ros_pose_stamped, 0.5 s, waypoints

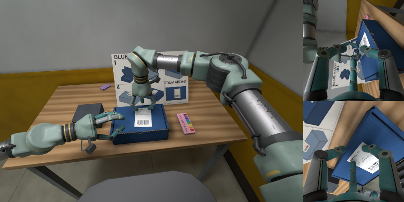R 570 -22 880, 3 0 -100, -100 -1 -3, 49, tips 0 -32 147, 29 15 147, -30 15 147. L 443 72 931, 34 -92 -18, -59 -6 -81, 40, tips 0 28 147, 24 -14 146, -24 -14 146. Base. Camera 109 -9 1322, 74 -9 -67, -12 -99 0
right_pose: {position: {x: 0.5697, y: -0.0221, z: 0.8797}, orientation: {x: -0.712, y: 0.702, z: -0.013, w: 0.011}}
right_gripper: {position: 0.0495}
right_thumb: {thumb_x: 0.0000, thumb_y: -0.0316, thumb_z: 0.1471}
right_index: {index_x: 0.0293, index_y: 0.0152, index_z: 0.1470}
right_middle: {middle_x: -0.0298, middle_y: 0.0155, middle_z: 0.1471}
left_pose: {position: {x: 0.4432, y: 0.0716, z: 0.9308}, orientation: {x: 0.354, y: -0.681, z: 0.636, w: 0.083}}
left_gripper: {position: 0.0399}
left_thumb: {thumb_x: 0.0000, thumb_y: 0.0279, thumb_z: 0.1468}
left_index: {index_x: 0.0242, index_y: -0.0142, index_z: 0.1463}
left_middle: {middle_x: -0.0242, middle_y: -0.0138, middle_z: 0.1464}
base: {forward: 0.0000, left: 0.0000, turn_left: 0.000}

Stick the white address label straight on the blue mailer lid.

right_pose: {position: {x: 0.5300, y: -0.0223, z: 0.8743}, orientation: {x: -0.711, y: 0.701, z: -0.040, w: 0.038}}
right_gripper: {position: 0.0483}
right_thumb: {thumb_x: 0.0000, thumb_y: -0.0317, thumb_z: 0.1471}
right_index: {index_x: 0.0283, index_y: 0.0162, index_z: 0.1470}
right_middle: {middle_x: -0.0286, middle_y: 0.0158, middle_z: 0.1473}
left_pose: {position: {x: 0.4595, y: 0.1988, z: 0.9635}, orientation: {x: 0.254, y: -0.721, z: 0.621, w: 0.171}}
left_gripper: {position: 0.0435}
left_thumb: {thumb_x: 0.0000, thumb_y: 0.0303, thumb_z: 0.1468}
left_index: {index_x: 0.0258, index_y: -0.0147, index_z: 0.1463}
left_middle: {middle_x: -0.0258, middle_y: -0.0144, middle_z: 0.1464}
base: {forward: -0.0001, left: 0.0000, turn_left: 0.000}
